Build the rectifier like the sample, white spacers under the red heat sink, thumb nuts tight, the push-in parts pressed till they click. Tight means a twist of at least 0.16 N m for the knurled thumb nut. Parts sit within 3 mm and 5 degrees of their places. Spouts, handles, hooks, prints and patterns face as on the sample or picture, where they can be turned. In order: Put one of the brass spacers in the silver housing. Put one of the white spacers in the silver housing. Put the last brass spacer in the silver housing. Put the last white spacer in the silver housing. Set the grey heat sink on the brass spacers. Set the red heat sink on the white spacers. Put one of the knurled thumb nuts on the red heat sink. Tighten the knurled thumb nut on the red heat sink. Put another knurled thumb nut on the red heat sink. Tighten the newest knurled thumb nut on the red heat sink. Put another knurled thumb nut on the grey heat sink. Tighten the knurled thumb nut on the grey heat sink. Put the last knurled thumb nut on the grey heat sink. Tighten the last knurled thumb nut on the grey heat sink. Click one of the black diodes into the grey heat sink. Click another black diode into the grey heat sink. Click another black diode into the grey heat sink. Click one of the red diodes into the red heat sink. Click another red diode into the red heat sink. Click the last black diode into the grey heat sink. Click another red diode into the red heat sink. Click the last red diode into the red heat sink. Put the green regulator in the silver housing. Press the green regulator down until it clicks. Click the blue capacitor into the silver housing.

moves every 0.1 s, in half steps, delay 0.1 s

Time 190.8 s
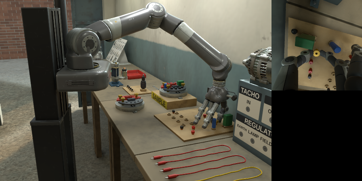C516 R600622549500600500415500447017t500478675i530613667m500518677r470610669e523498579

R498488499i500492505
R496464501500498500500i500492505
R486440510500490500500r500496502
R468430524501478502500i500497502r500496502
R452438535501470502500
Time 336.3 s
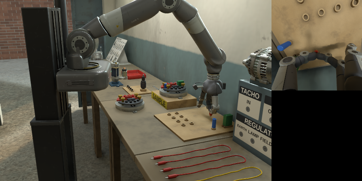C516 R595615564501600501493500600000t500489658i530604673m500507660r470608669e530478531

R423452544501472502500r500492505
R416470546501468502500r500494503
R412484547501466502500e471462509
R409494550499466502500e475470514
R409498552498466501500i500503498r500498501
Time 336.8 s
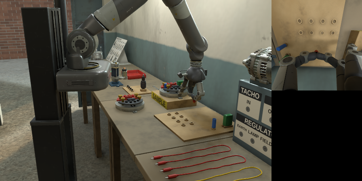C516 R574603575501600500465500594000t500489658i530605672m500507660r470598675e520462533

R409500552500466500500
R410500550501466502500
R410500548501466502500
R409500550501466502500
R409500550500466500500
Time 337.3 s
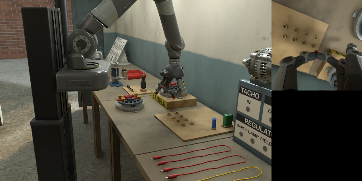C516 R546603591501600500433500575000t500489658i530605672m500507660r470596676e511455542

R409498550500466500500
R409500550501466502500
R410500548501466502500
R410500550501466502500
R409500550500466500500
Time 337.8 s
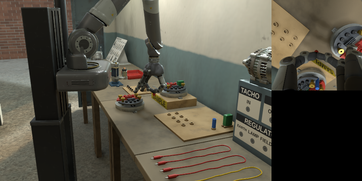C516 R523603604500600500414500551000t500489658i530605672m500507660r470596676e506452550

R409500550500466500500
R410500550501466502500
R410500548501466502500
R408502548500466500500
R410508550500468500500
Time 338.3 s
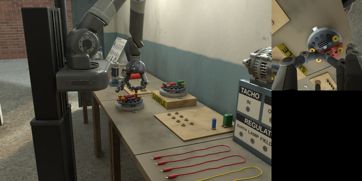C516 R497603618500600500402500520000t500489658i530605672m500507660r470596676e499451563

R418518547501470502500
R441528532501478502500
R465532517501486502500
R486524508502494499500
R498512501
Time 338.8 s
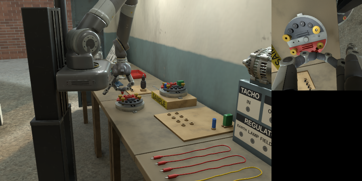C516 R478608628500600500400500496000t500489658i530605672m500507660r470596676e495457576

hold
hold
hold
hold
R500506500
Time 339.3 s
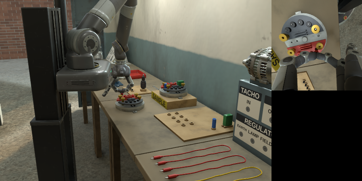C516 R478610628500600500400500496000t500489658i530605672m500507660r470596676e494457578

R500512500
R500514500
R500510500
R499508498
R499506498
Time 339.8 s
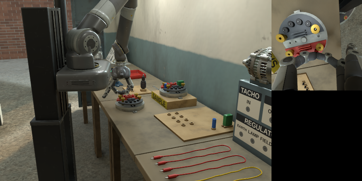C516 R478613628500600500400500496000t500489658i530605672m500507660r470596676e494459580

R500508500
R500512500
R500514500
R500518500
R499520498498500501500
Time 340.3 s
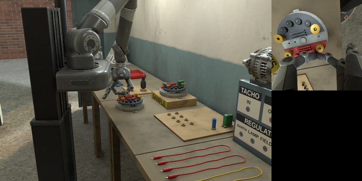C516 R478615629500600501400500495000t500489657i530605672m500508659r470596676e494460581

R501520496
R500524494
R500528494
R499530496
R498528501
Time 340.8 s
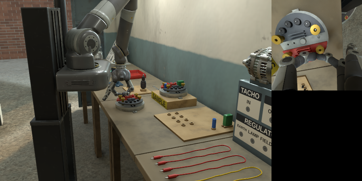C516 R478616628501600500400501496000t500489655i530605672m500508657r470596676e494461583

hold
R500528500
hold
hold
R498518501t500503500i500501499m500494499
R498510501t500500501i500501500m500499500
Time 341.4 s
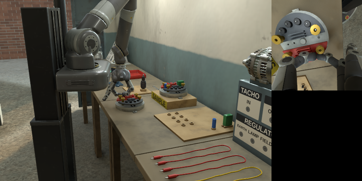C516 R478616628501600501400501495000t500489655i530605672m500508657r470596676e494461583

R498502501t500498500m500501500
R500494500t500499500i500502499
R503474497t500498500m500502500
R514454490500504500500t500494501i500505497m500506501r500507497
R540450473500512500500t500486502i500511492m500515502r500516490
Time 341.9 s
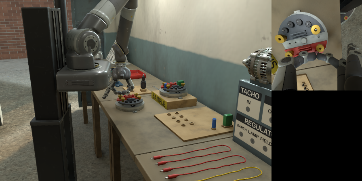C516 R478612628500600500400500496000t500487655i530606672m500510657r470596676e495460580

R565458460501518502500t500486502i500509494m500515502r500521487
R581474449501520502500i500513490r500518487
R588488445500522500500m500505501r500513490
R588496445498524501500i500507494r500506495
R590500444498524501500i500505496r500508493
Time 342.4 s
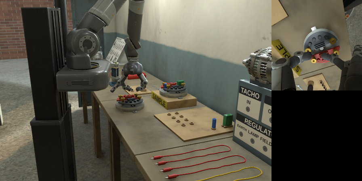C516 R498604615500600501401500514029t500473657i530621660m500525660r470618663e499452563

R592500443500524500500r500505496
R590500444499522498500r500503497
R588500445499522498500i500501499
R588502445500524500500i500502498
R589500442500524500500r500501499
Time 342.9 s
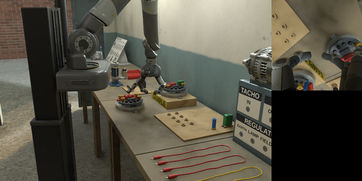C516 R526604598499600500408499539030t500472657i530623659m500525660r470624658e508453546

R589500442499524498500r500501499
R588500445499524498500
R590500444500522500500i500503497
R590500444500522500500
R590502444499524498500
